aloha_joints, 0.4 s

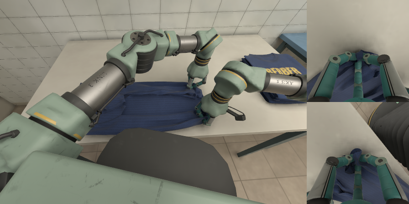R joints 86 40 -92 127 -130 106 113, 387 -154 15, 0 0 -100, -50 87 0, 7, tips 0 -13 145, 9 5 143, -10 6 143. L joints 91 -11 -104 47 -109 97 -62, 573 -98 12, 0 0 -100, 0 -100 0, 4, tips 0 12 143, 8 -4 142, -9 -4 142. Torso joints 265. Base. Head 11 54. Camera 97 13 490, 57 12 -81, 20 -98 0
[1.592, -0.194, -1.808, 0.817, -1.905, 1.685, -1.087, 0.03, 0.000, 0.012, 0.143, 0.008, -0.004, 0.142, -0.009, -0.004, 0.142, 1.496, 0.699, -1.612, 2.215, -2.264, 1.855, 1.979, 0.05, 0.000, -0.013, 0.145, 0.009, 0.005, 0.143, -0.010, 0.006, 0.143, 0.265, 0.000, 0.000, 0.000, 0.199, 0.948]

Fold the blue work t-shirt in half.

[1.595, -0.176, -1.806, 0.864, -1.909, 1.680, -1.057, 0.02, 0.000, -0.003, 0.135, -0.012, 0.006, 0.128, 0.010, 0.006, 0.129, 1.491, 0.686, -1.613, 2.195, -2.266, 1.851, 1.974, 0.05, 0.000, 0.006, 0.134, -0.013, -0.007, 0.127, 0.012, -0.007, 0.128, 0.265, 0.000, 0.000, 0.000, 0.198, 0.948]
